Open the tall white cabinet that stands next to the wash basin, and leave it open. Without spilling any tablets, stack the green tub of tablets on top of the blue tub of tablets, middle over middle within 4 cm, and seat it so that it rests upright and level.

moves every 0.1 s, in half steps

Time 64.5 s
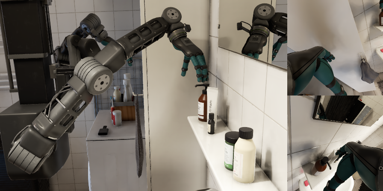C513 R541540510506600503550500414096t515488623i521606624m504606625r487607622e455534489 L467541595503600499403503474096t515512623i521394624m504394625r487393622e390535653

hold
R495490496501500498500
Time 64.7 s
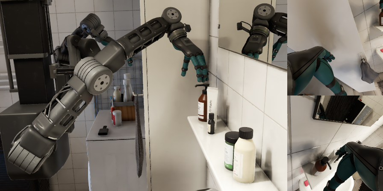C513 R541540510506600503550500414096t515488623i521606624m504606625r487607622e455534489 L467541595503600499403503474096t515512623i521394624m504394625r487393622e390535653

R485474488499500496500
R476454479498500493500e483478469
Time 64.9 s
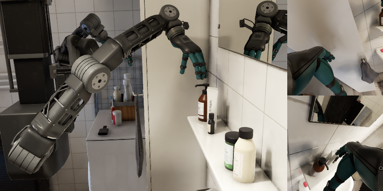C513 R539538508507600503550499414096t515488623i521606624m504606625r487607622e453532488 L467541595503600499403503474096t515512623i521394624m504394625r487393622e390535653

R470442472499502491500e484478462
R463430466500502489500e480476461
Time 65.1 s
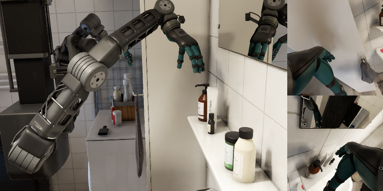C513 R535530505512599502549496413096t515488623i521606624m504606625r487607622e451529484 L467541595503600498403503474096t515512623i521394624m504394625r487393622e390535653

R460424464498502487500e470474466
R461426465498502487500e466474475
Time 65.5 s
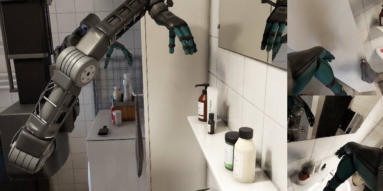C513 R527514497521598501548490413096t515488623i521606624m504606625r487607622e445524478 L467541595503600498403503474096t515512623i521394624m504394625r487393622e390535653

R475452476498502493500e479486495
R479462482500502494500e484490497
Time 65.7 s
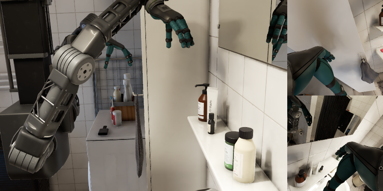C513 R525510495523597500547489413096t515488623i521606624m504606625r487607622e442522477 L467541595503600499403503474096t515512623i521394624m504394625r487393622e390534653

R484472486499500496500
R491482490499500497500
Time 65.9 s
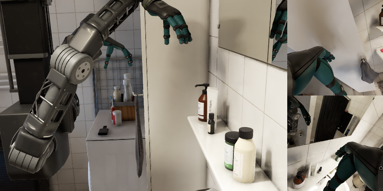C513 R524507494524597500547488413096t515488623i521606624m504606625r487607622e441522477 L467541595503600498403503474096t515512623i521394624m504394625r487393622e390535653

R497492497
hold
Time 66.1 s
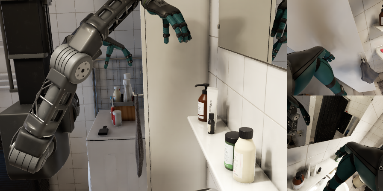C513 R523506494525597500547488413096t515488623i521606624m504606625r487607622e441521477 L467541595503600499403503474096t515512623i521394624m504394625r487393622e390535653

hold
hold
B500497501
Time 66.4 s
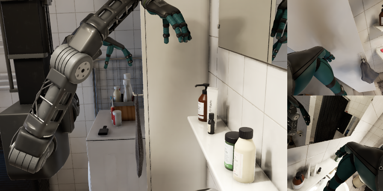C513 R523506494525597500547488413096t515488623i521606624m504606625r487607622e441522478 L467541595503600499403503474096t515512623i521394624m504394625r487393622e390535653

B500489504
B500479509
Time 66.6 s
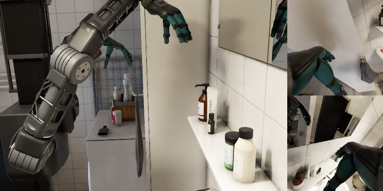C513 R524507492525597500548488413096t515488623i521606624m504606625r487607622e441522476 L466541593503600499404503473096t515512623i521394624m504394625r487393622e390535651

B500468514
B499458518
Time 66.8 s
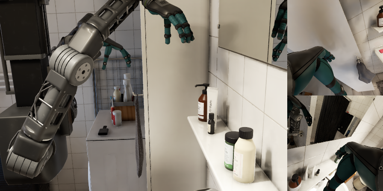C513 R524507488525597501550488414096t515488623i521606624m504606625r487607622e442522471 L465541588503600499404503471096t515512623i521394624m504394625r487393622e387535645

B499449521
B498443524
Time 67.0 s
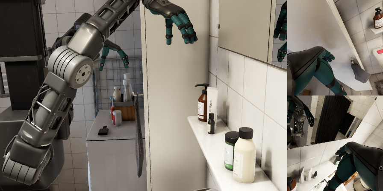C513 R525507482525597501552488415096t515488623i521606624m504606625r487607622e444522462 L463541581503600499405503469096t515512623i521394624m504394625r487393622e384535634

B496438526
B495434527
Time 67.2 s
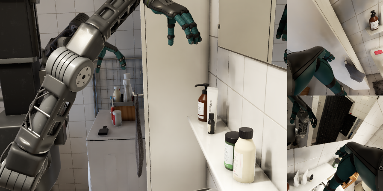C513 R526507472525597502556488418096t515488623i521606624m504606625r487607622e446522451 L459541568503600499407503464096t515512623i521394624m504394625r487393622e379535620

B494432528
B492432529
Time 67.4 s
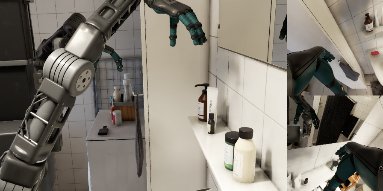C513 R527506463525597503559488420096t515488623i521606624m504606625r487607622e448522438 L457541555503600499408503460096t515512623i521394624m504394625r487393622e374535605

B491435528
B490439526
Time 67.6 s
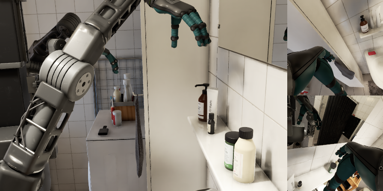C513 R528507455524597504563488423096t515488623i521606624m504606625r487607622e450522426 L453541544503600499410503457096t515512623i521394624m504394625r487393622e369535590

B490444524
B490451521
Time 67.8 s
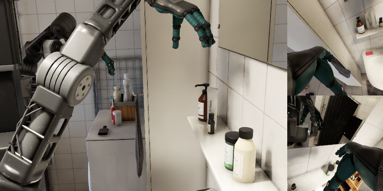C513 R528507447524597505565488425096t515488623i521606624m504606625r487607622e451522416 L451541534503600499412503453096t515512623i521394624m504394625r487393622e364535576

B491459517
B493468513
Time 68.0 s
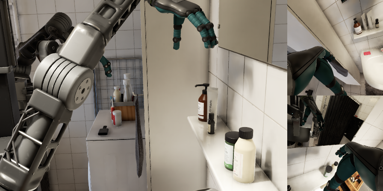C513 R528507442524597506567488427096t515488623i521606624m504606625r487607622e452522408 L449541527503600499413503451096t515512623i521394624m504394625r487393622e361535566

B495479510
B497490505
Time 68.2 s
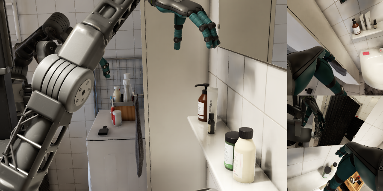C513 R528506440524597506568488428096t515488623i521606624m504606625r487607622e453522404 L448541524504600499413503450096t515512623i521394624m504394625r487393622e359535560

hold
hold
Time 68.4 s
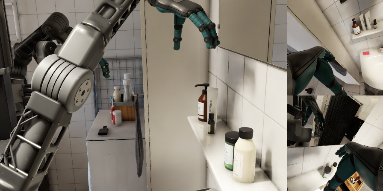C513 R528506440524597506568488428096t515488623i521606624m504606625r487607622e453522403 L448541524503600499413503450096t515512623i521394624m504394625r487393622e359535559

hold
hold
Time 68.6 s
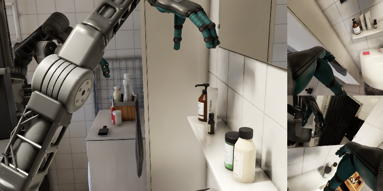C513 R528506440524597506568488428096t515488623i521606624m504606625r487607622e453522403 L448541524503600499413503450096t515512623i521394624m504394625r487393622e359535560

L501498503501500498500
L513492517505496491500
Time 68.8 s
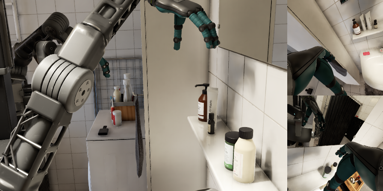C513 R528506440524597506568488428096t515488623i521606624m504606625r487607622e453522403 L448540525505600500413504450096t515512623i521394624m504394625r487393622e359535560

L527484533510492482500
L538478548514484471500
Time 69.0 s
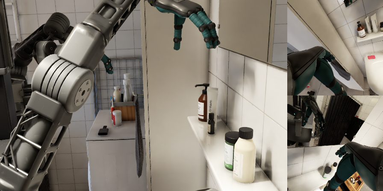C513 R528506440524597506568488428096t515488623i521606624m504606625r487607622e453522403 L452538529512599505416513447096t515512623i521394624m504394625r487393622e359535560

L545474558515478463500
L549472564513474456500
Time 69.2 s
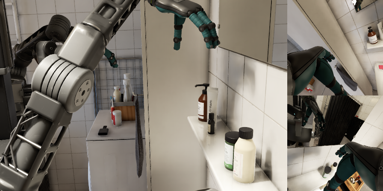C513 R528506440524597506568488428096t515488623i521606624m504606625r487607622e453522403 L458535536526596512424528441096t515512623i521394624m504394625r487393622e358536560

L549472564511470451500
L546476561505468449500
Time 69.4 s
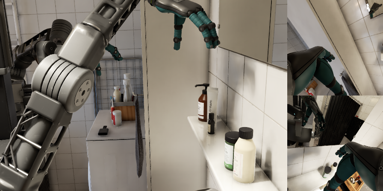C513 R528506440524597506568488428096t515488623i521606624m504606625r487607622e453522403 L462533541538591517434539436096t515512623i521394624m504394625r487393622e357536560

L543480558502468448500
L541482553499468449500
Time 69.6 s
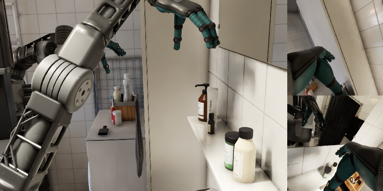C513 R528506440524597506568488428096t515488623i521606624m504606625r487607622e453522403 L469530549555580524456552427096t515512623i521394624m504394625r487393622e356537560

L538482548496468450500e510492497
L535484544493468449500
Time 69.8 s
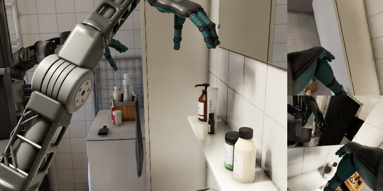C513 R528506440524597506568488428096t515488623i521606624m504606625r487607622e453522403 L473527554566569530475557422096t515512623i521394624m504394625r487393622e357536560

L534486542491468448500
L533488539491468448500e540486506
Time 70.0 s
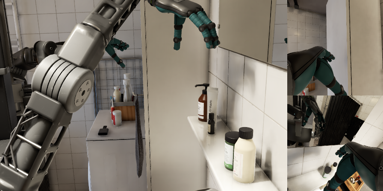C513 R528506440524597506568488428096t515488623i521606624m504606625r487607622e453522403 L476526558572560534490558419096t515512623i521394624m504394625r487393622e359534559

L533490537490470450500e553490512
L534494535490474456500e558494516
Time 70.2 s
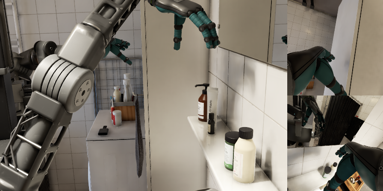C513 R528506440524597506568488428096t515488623i521606624m504606625r487607622e453522403 L480524562578547541510555417096t515512623i521394624m504394625r487393622e365533560

L534498531491480465500e555494513
L538506530493488476500e546494508
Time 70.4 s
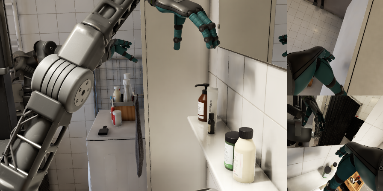C513 R528506440524597506568488428096t515488623i521606624m504606625r487607622e453521403 L484523567581537546526549416096t515512623i521394624m504394625r487393622e371532562

L542514530498494489500e538494501
L538516524e530496500
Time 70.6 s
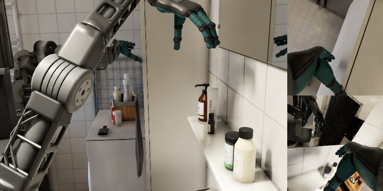C513 R528506440524597506568488428096t515488623i521606624m504606625r487607622e453521403 L488525569581535547528547417096t515512623i521394624m504394625r487393622e375532562

L530514517
L518508510
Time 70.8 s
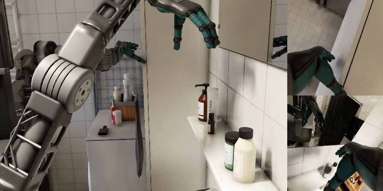C513 R528506440524597506568488428096t515488623i521606624m504606625r487607622e453521403 L491526571581535547529547417096t515512623i521394624m504394625r487393622e377531562

hold
hold
hold
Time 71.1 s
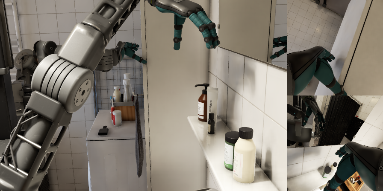C513 R528506440524597506568488428096t515488623i521606624m504606625r487607622e453521403 L492526571581535547528548417096t515512623i521394624m504394625r487393622e378531562

L499498502
L500498506
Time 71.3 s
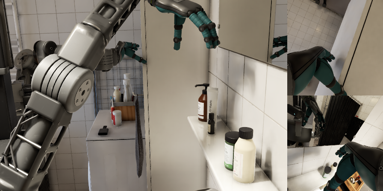C513 R528506440524597506568488428096t515488623i521606624m504606625r487607622e453521403 L492526572581535547528548417096t515512623i521394624m504394625r487393622e378531562

L500498511
L500500513
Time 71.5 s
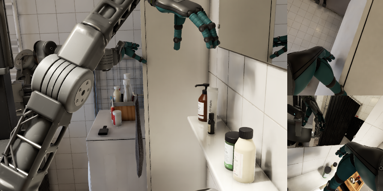C513 R528506440524597506568488428096t515488623i521606624m504606625r487607622e453521403 L492526573581535547528548417096t515512623i521394624m504394625r487393622e378532562

L500500513
L500500513
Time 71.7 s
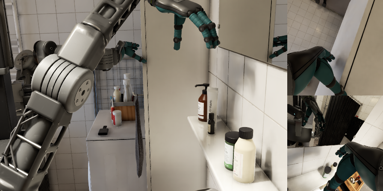C513 R528506440524597506568488428096t515488623i521606624m504606625r487607622e453521403 L492526574581535547528547417096t515512623i521394624m504394625r487393622e377532563

L500500513
L500500513
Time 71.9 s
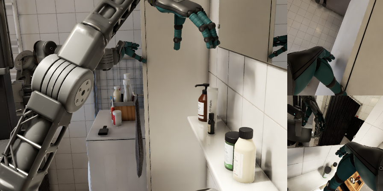C513 R528506440524597506568488428096t515488623i521606624m504606625r487607622e453521403 L492526576581535547528547417096t515512623i521394624m504394625r487393622e377533563

L500500511
L500500511
